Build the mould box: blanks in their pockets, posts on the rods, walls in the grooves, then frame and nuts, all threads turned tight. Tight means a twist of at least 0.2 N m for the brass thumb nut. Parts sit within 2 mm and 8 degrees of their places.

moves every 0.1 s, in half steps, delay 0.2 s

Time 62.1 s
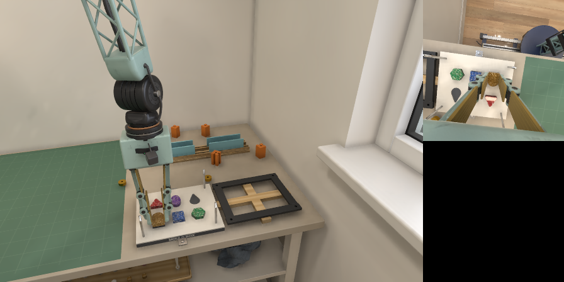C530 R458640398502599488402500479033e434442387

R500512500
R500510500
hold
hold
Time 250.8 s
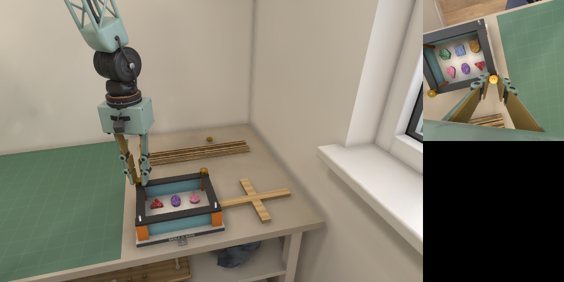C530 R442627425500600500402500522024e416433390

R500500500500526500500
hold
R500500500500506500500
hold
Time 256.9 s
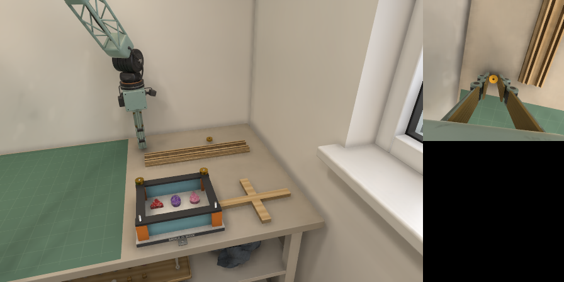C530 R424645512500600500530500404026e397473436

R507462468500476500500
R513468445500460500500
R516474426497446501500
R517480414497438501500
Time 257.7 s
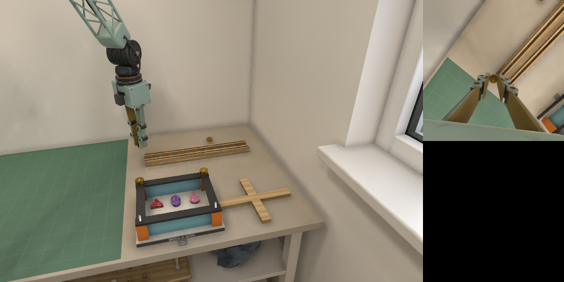C530 R429633489500600502580501440026e401453420

R520478406496430500500
R520480406496430500500
R519478404496428500500
R519476404496428498500
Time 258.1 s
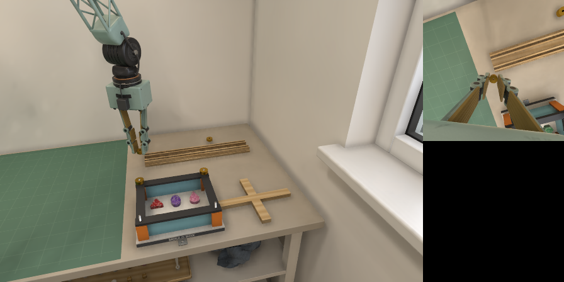C530 R433628468500600502599500490026e405443408

R518478406496430498500
R519478408496430500500
R521480409496432500500
R519480408496432500500
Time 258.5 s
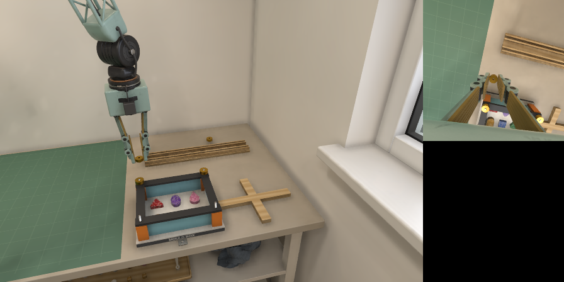C530 R437623447500600502590499543026e408434396

R518478410496432498500
R520478411496432498500
R520480411496432500500
R519480413496434500500
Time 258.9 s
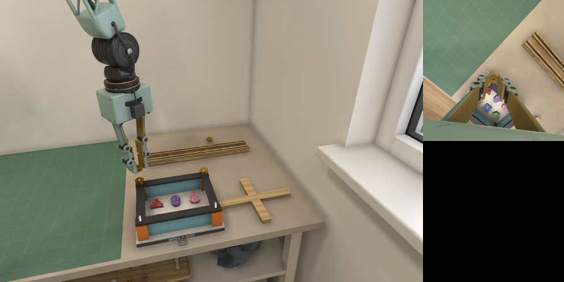C530 R441618427500600502557498582026e412426383

R519480415496436498500
R518480412496436498500
R519480413496436498500
R520482417496438500500
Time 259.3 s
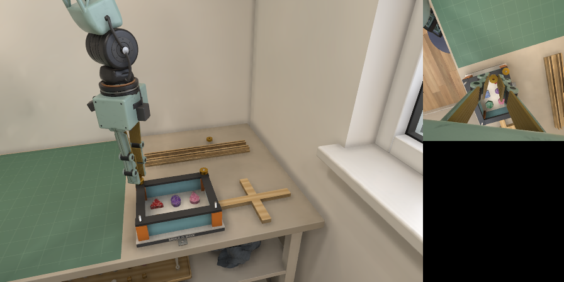C530 R445614408500600502510498599026e414420370

R517486425496442500500
R514502436496452498500
R510528456496466498500
R506548474496480498500
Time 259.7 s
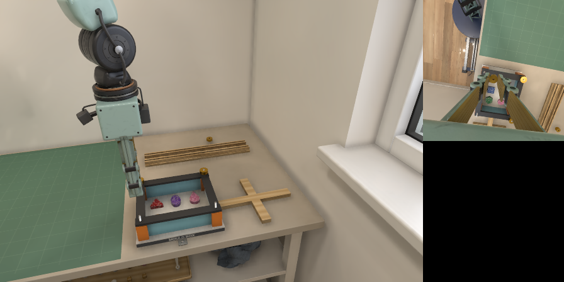C530 R449611390499600502465498594026e417417360

R504546491496490498500
R502530496
R500514500
hold
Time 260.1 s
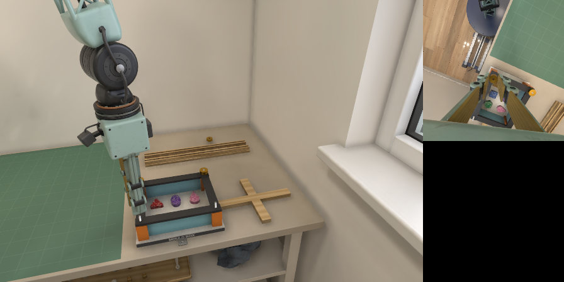C530 R450619385500600500452500588026e424422364

hold
hold
R500506500
R501514498
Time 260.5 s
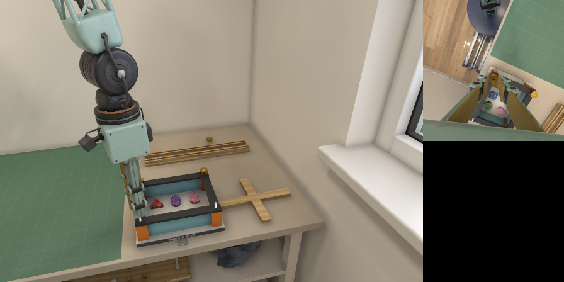C530 R450620385500600500452500588026e424422364

R500520500
R500518500
R500516500
R500514500
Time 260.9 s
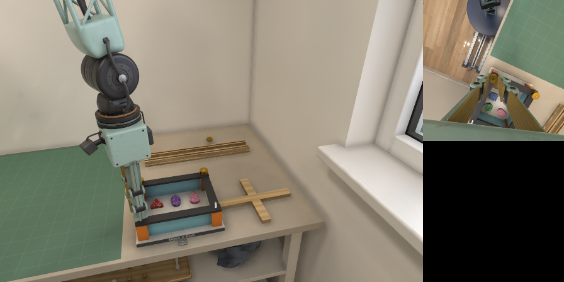C530 R450624385500600500452500588026e427425367

R500508500
hold
hold
R500502500499512502500
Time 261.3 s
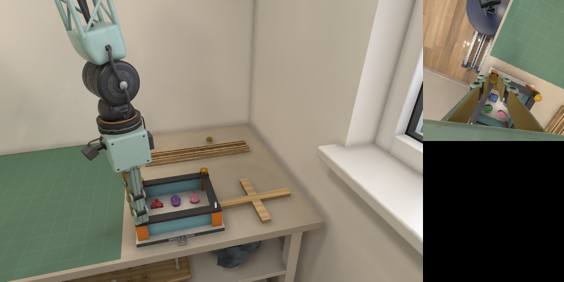C530 R450626385500600500452500588026e428426367

R500500500499526502500
R500500500500550500500
R500500500501570498500
R500500500500580500500
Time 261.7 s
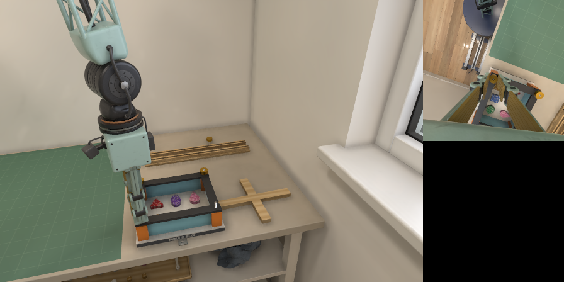C530 R450626385499600500465500594026e429426367

R500500500499582502500
R500500500500582500500
R500500500499580497500
R500500500500580500500
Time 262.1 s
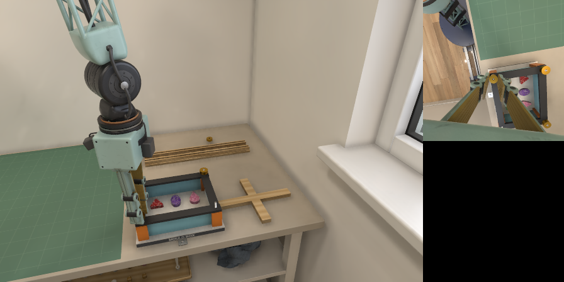C530 R450626385499600500525500597026e429426367

R500500500501582503500
R500500500502582501500
R501500498497582497500
R500500500498582499500
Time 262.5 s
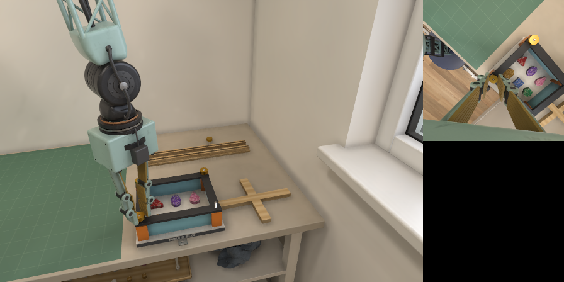C530 R450626385499600501577500564026e429426367

R498500499501582503500
R498500499502582501500
R501500498498582499500
R500500500497580501500
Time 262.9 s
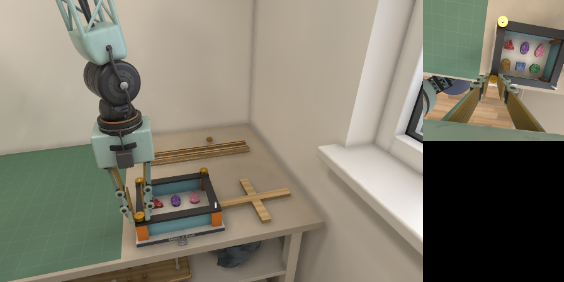C530 R450626385500600501600500507026e429426367

R498500499500580500500
R498500499500580500500
R498500499500582500500
R500500500499582502500
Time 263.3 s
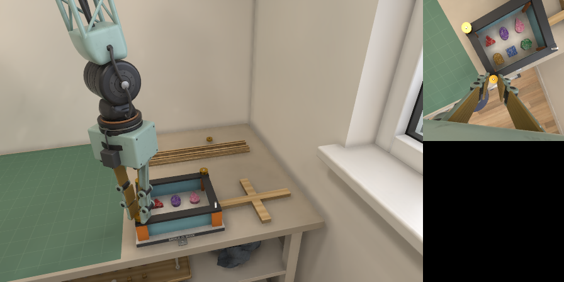C530 R450626385501600500585500448026e429426367

R498500499500580500500
R498500499500582500500
R498500499500582500500
R500500500501580503500
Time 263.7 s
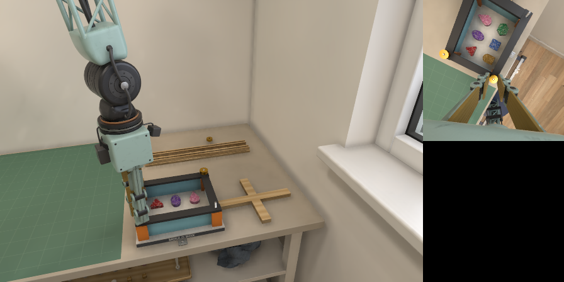C530 R450626385500600500538500408026e428426368

R498500499500580500500
R498500499500582500500
R498500499500584500500
R500500500501582503500
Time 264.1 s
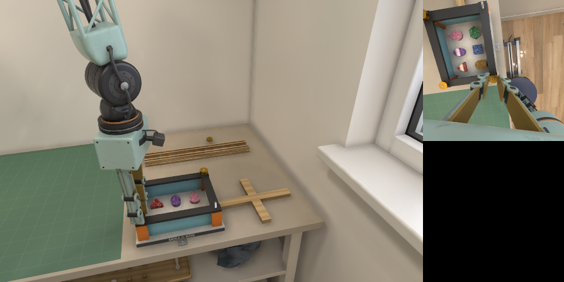C530 R450626385501600500478500402026e428426368

R498500499500580500500
R500500500498580499500
R498500499500582500500
R498500499502582501500
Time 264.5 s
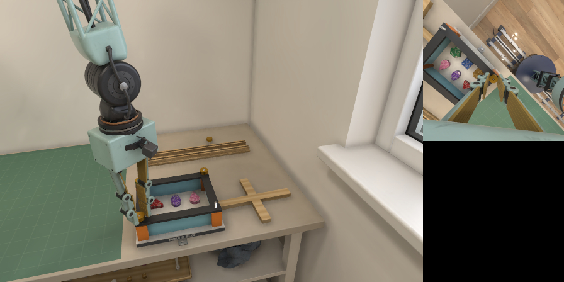C530 R450626385501600500425500434026e428427368

R498500499500582500500
R500500500497582501500
R500500500500580500500
R498500499502580501500
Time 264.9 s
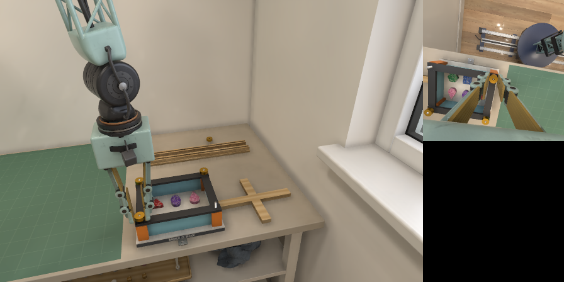C530 R450626385500600499400500491026e428427368

R500500500500582500500
R500500500499566502500
R500500500500542500510
R500500500500524500507
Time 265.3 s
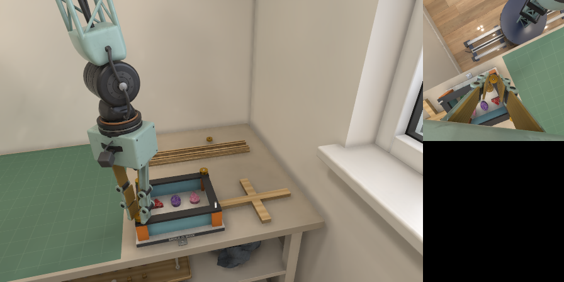C530 R450626385500600500413500550025e429427368

hold
hold
hold
hold
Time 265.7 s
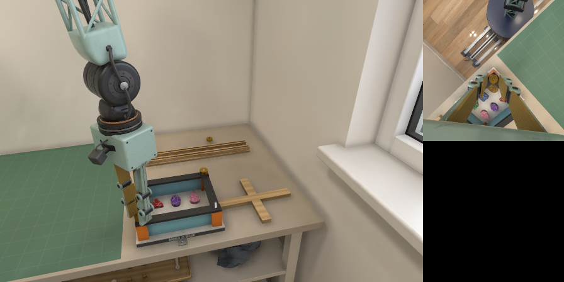C530 R450626385500600500422500563033e429427368

R500502500500466500500
R498502499500432500500
R500500500500418500500
R500500500500418500500
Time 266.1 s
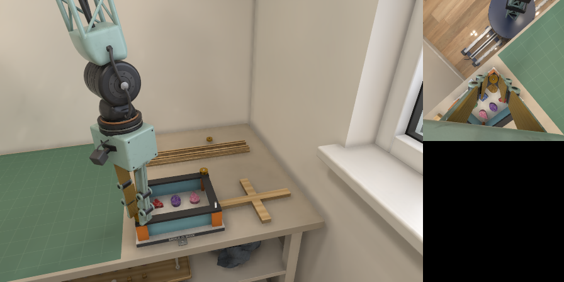C530 R450626385500600500412500548033e429427368

R500500500500418500500
R500500500500418500500
R500500500500420500500
R500500500500420500500
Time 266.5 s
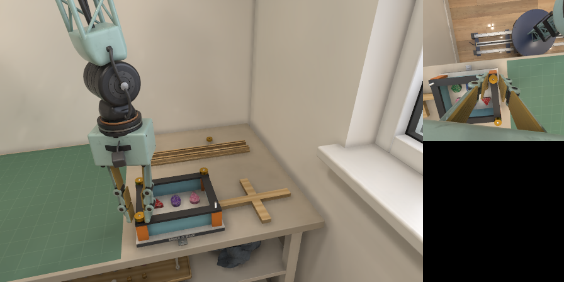C530 R450626385500600500401500487033e429427368

R500500500500418500500
R500500500500420500500
R500500500500420500500
R500500500500418500500
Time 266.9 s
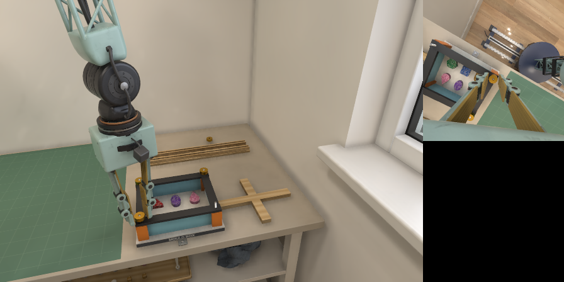C530 R450626385500600500427500432033e429427368

R500500500500418500500
R500500500500420500500
R500500500500420500500
R500500500500418500500
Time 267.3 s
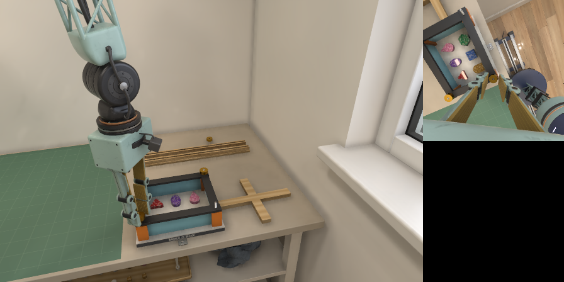C530 R450626385500600500480500402033e429427368

R500500500500418500500
R500500500500420500500
R500500500500420500500
R502500501500420500500
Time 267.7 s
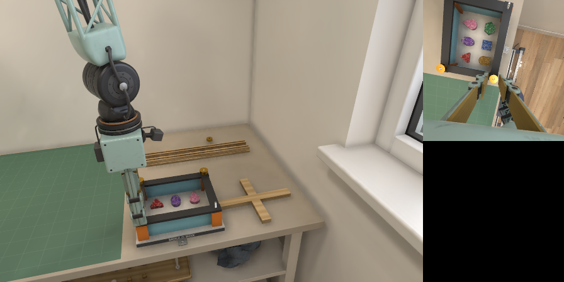C530 R450626385500600500541500409033e429427368

R500500500500420500500
R500500500500418500500
R500500500500418500500
R500500500500420500500
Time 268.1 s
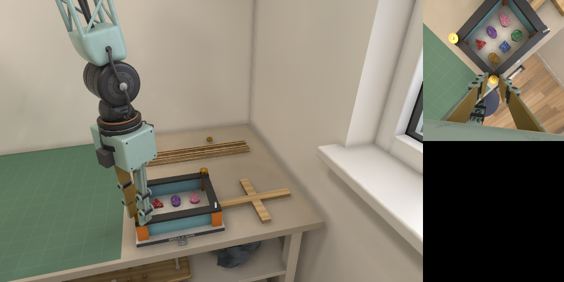C530 R450626385500600500586500449033e429427368

R500500500500420500500
R500500500500418500500
R500500500500418500500
R500500500500420500500
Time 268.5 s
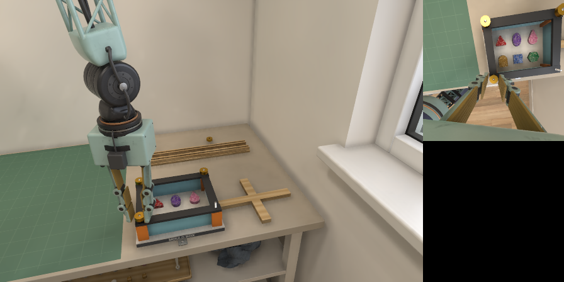C530 R450626385500600500600500509033e429427368

R500500500500420500500
R500500500500428500500
R500500500500450500500
R501500498500476500467
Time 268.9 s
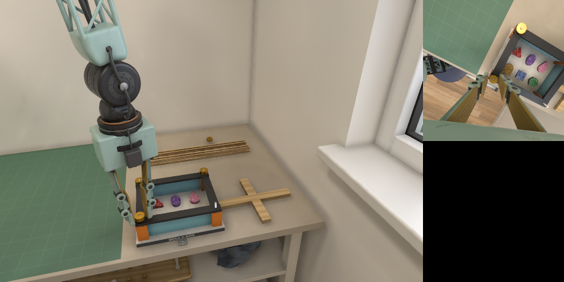C530 R450626385500600500576500565033e429427368

R501500498500502500500
R500500500500528500500
R500500500500556500500
R498500499500574500500
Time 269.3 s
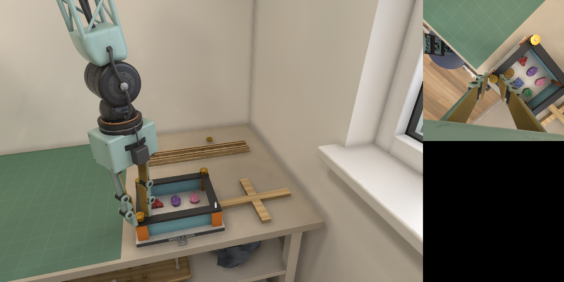C530 R450626385500600500568500573028e429427368

R498500499500580500500
R498500499500580500500
R500500500500580500500
R500500500500580500500
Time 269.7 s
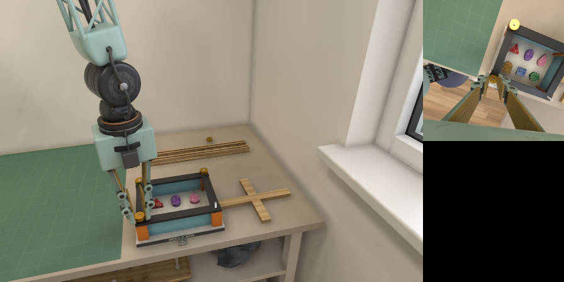C530 R450626385500600500596500527024e429427368

R500500500500580500500
R500500500500580500500
R500500500498578499500
R500500500500578500500
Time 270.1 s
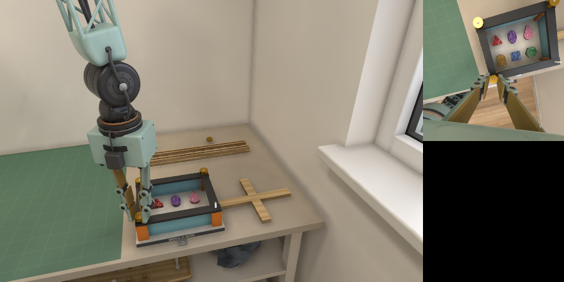C530 R450626385500600501594500467024e429427368

R500500500500580500500
R500500500500580500500
R500500500500580500500
R500500500500580500500
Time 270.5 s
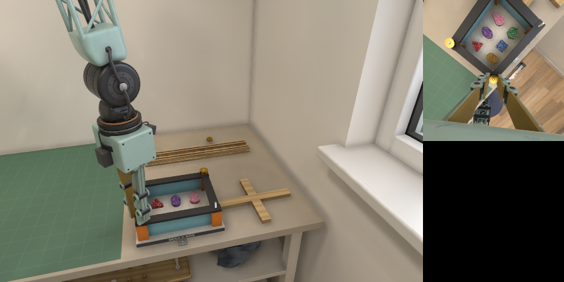C530 R450626385500600500559500419024e429427368

R500500500500578500500
R500500500500580500500
R500500500500580500500
R500500500500578500500
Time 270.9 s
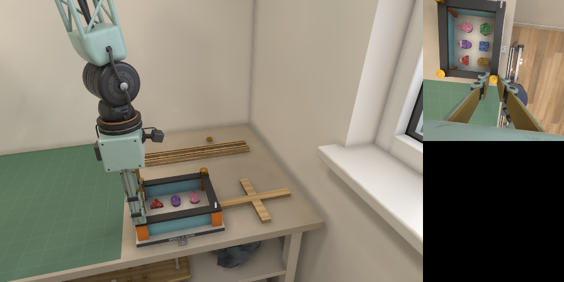C530 R450626385500600500502500400024e429427368

R500500500501580503500
R500500500500580500500
R500500500500580500500
R500500500498578499500
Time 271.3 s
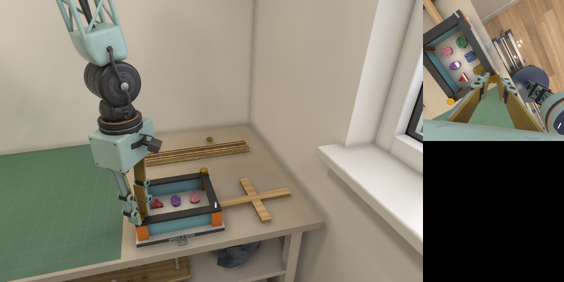C530 R450626385500600500444500417024e429427368

R500500500500578500500
R498500499500580500500
R500500500500580500500
R500500500502580501500
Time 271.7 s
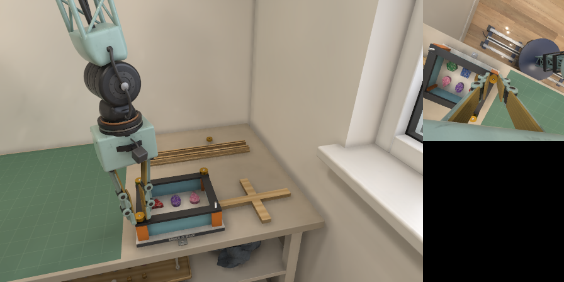C530 R450626385500600500407500463024e429427368

R500500500500578500500
R500500500500580500500
R498500499500580500500
R498500499500566500500
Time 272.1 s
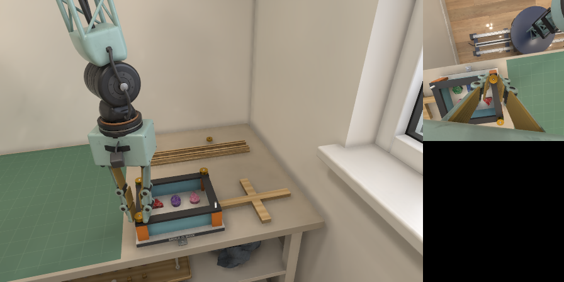C530 R450626385500600500403500523024e429427368

R500500500500542500510
R500500500500522500509
hold
hold
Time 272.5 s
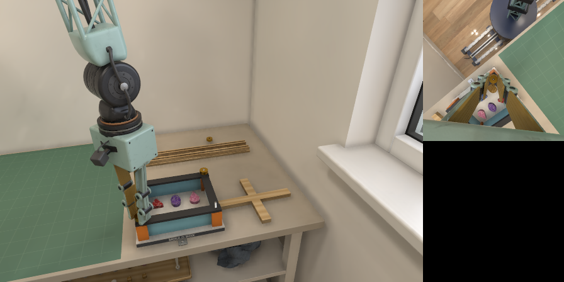C530 R450626385500600500421500561024e429427368

R500500500500500500500
hold
hold
R500500500500494500500
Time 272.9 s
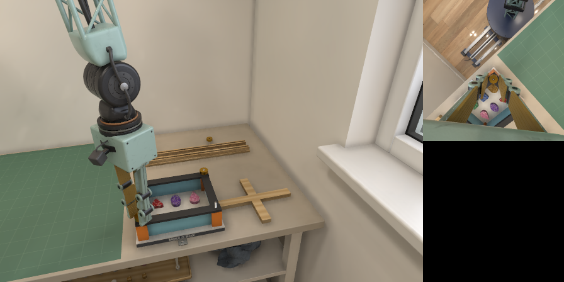C530 R450626385500600500422500563033e429427368

R500500500500466500500
R500500500500436500500
R500500500500422500500
R500500500500418500500
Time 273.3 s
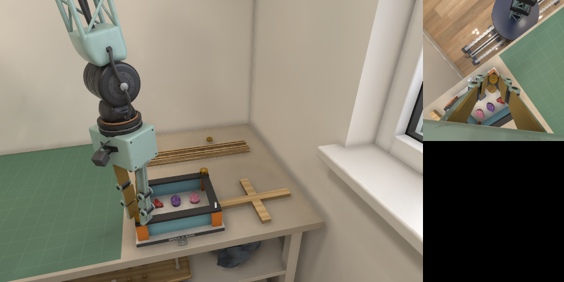C530 R450626385500600500409500541033e429427368

R501500498500418500500
R500500500500420500500
R500500500500420500500
R500500500500420500500
